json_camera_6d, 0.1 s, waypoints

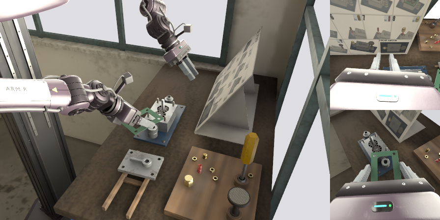R -76 25 863, 53 29 79, 66 44 -61, 86. L 101 -129 990, 60 77 22, -43 54 -73, 24. Base. Camera 1463, 0 -80 -60
{"right": {"position": [-0.076, 0.025, 0.863], "rotation": [0.526, -0.849, -0.044, 0.661, 0.441, -0.607], "gripper": 0.086}, "left": {"position": [0.101, -0.129, 0.990], "rotation": [0.679, -0.339, -0.651, -0.427, 0.540, -0.726], "gripper": 0.024}, "base": [0.000, 0.000, 0.000]}

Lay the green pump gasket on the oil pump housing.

{"right": {"position": [-0.032, -0.032, 0.921], "rotation": [0.320, -0.944, 0.079, 0.889, 0.271, -0.369], "gripper": 0.084}, "left": {"position": [0.101, -0.129, 0.990], "rotation": [0.679, -0.339, -0.652, -0.427, 0.540, -0.726], "gripper": 0.024}, "base": [0.000, 0.000, 0.000]}
